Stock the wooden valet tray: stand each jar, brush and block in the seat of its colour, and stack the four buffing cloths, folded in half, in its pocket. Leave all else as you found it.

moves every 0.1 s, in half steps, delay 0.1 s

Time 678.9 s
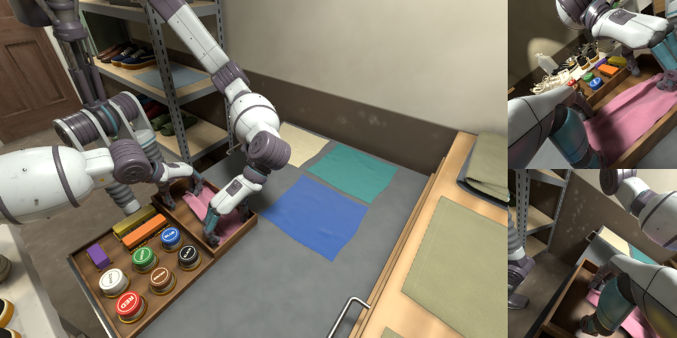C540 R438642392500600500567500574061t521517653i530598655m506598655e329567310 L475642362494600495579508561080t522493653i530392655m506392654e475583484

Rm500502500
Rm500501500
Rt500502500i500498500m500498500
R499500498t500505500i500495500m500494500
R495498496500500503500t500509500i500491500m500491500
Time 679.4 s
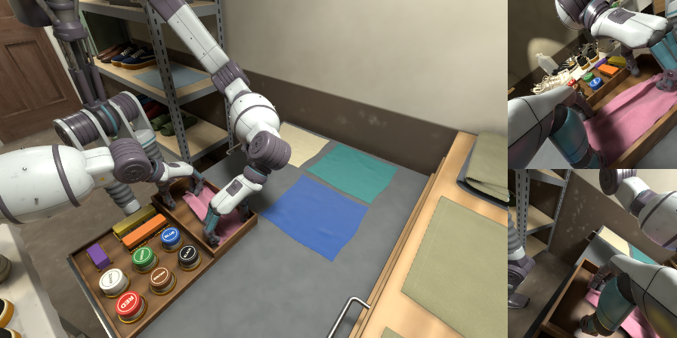C540 R438642392500600500567500574060t521518653i530598655m506598655e329567310 L475642362494600495579508561080t522492653i530392655m506392654e475583484

R494498495498500504500t500511500i500490500m500489500
R495500493497500502500t500511500i500489500m500489500
R495500493497500502500t500510500i500489500m500489500
R493500493497500502500t500508500i500495500m500495500
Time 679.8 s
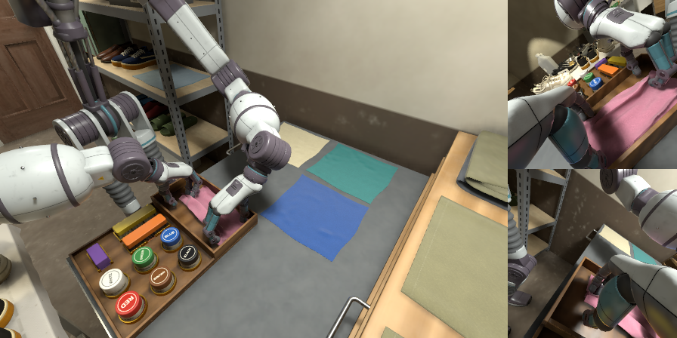C540 R437642391499600498567502574035t522530653i529585655m506585655e329566310 L475642362494600495579508561080t522492653i530392655m506392654e475583484

R493500493498500504500t500503500i500496500m500496500
R493502493498500504500t500499500i500499500m500499500
R495500493497500502500t500504499i500495499m500497499 Lt500500501
R494500495495500503500t500502500i500499500m500499500
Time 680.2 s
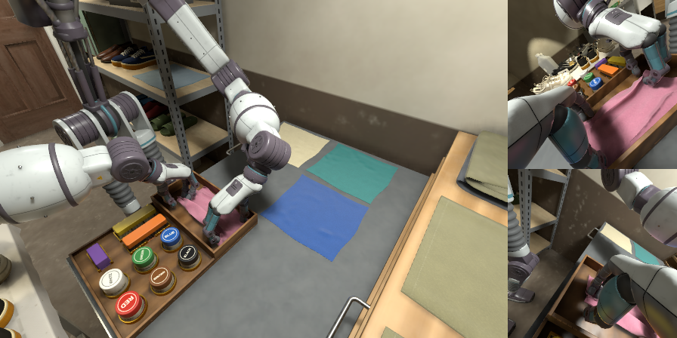C540 R435642389496600496567505574026t522534653i529580655m506580655e329565309 L475642362494600495579508561080t522492653i530392655m506392654e475583484

R493500493t500503499i500498499
R494500492498502504500t499500500i500501500
R494500492497502502500
R495500493497500502500 Lt500500499
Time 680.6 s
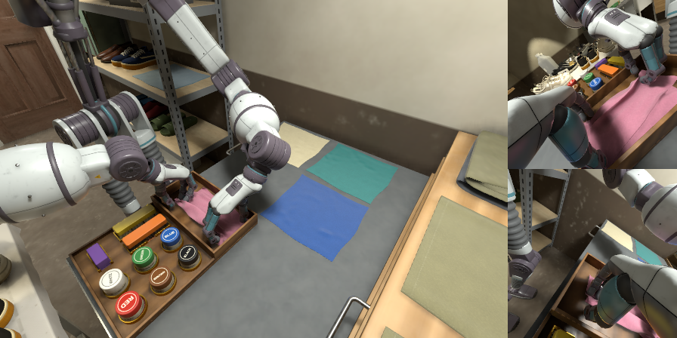C540 R434641388494600494567508573021t521537653i529578654m506579655e328565309 L475642362494600495579508561080t521492654i530392655m506392654e475583484

R495502493497500502500
R497500495498500504500
hold
hold
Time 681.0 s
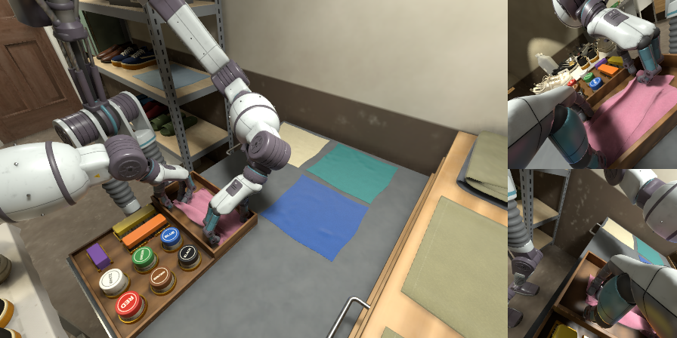C540 R433641387492599492567511573022t521536653i529579654m506579655e328564309 L475642362494600495579508561080t521492653i530392655m506392654e475583485

hold
R503502500502500496500
R505502504504500495500
R506504505507500493500 Lt501500500
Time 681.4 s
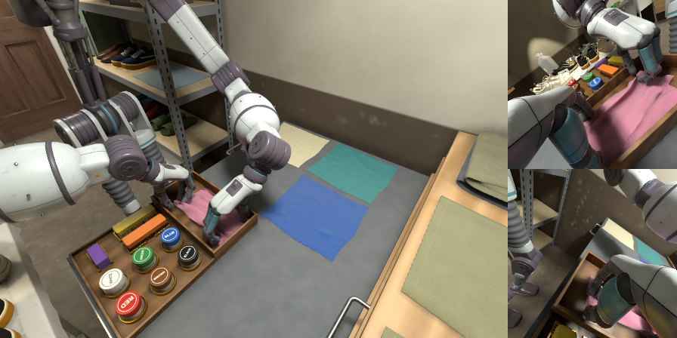C540 R433642387494600493567509573022t521536653i529579654m506579655e328564309 L475642362494600495579508561080t521492653i530392655m506392654e475583485

R507504507510500493500
R509504506510500493500
R509502506507500493500
R509502509
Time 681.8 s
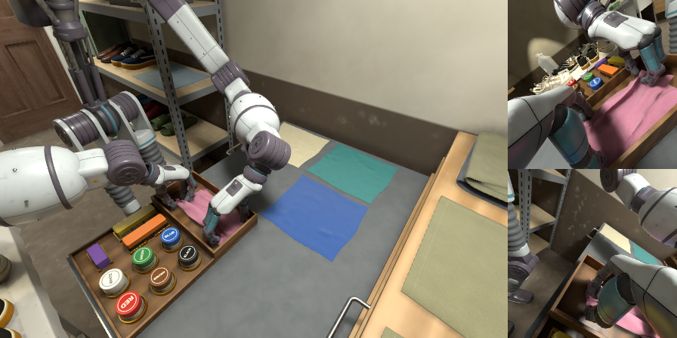C540 R435642389498600499567502574022t521536653i529579654m506579655e327564309 L475642362494600495579508561080t521493653i530392655m506392654e475583485

R509502509 Lt501499501
R509500509
R509500506
R506500505
